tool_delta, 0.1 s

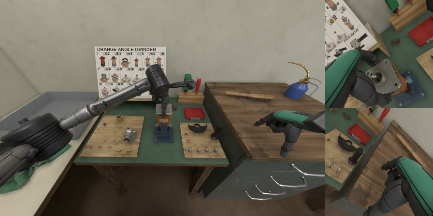R 363 314 224, 0 100 0, -3 0 100, 72, tips 15 -12 123, 15 106 124, 6 44 74, -10 40 66, -22 39 59. L 7 330 393, 2 100 0, -1 0 -100, 68, tips 15 -5 124, 24 -88 125, 6 -89 125, -10 -43 56, -22 -42 51. Base. Head 0 31. Camera 518, 0 64 77, 100 0 0

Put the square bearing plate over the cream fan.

R500500500500500500499t500500500i500500500m500500500l501500500 L500500501500500500504t500502500i500497500m500497500r500500500l500500500 B500500500
